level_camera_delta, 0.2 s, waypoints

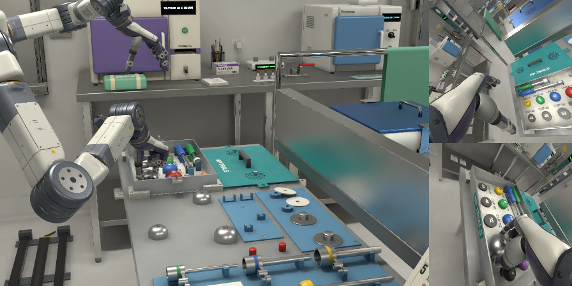R -185 505 1353, 0 100 0, 45 0 89, 33, tips 15 12 125, 15 77 125, 6 45 63, -10 43 56, -22 42 51. L -203 233 1551, 0 100 0, -88 0 -47, 96, tips 15 12 123, 21 -106 124, 4 -106 125, -13 -107 122, -28 -104 102. Base. Camera 526, 0 29 96, 100 1 0

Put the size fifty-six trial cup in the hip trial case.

R500499500500500500503t500497500i501503500m500500500r500500500l500500500 L500500500
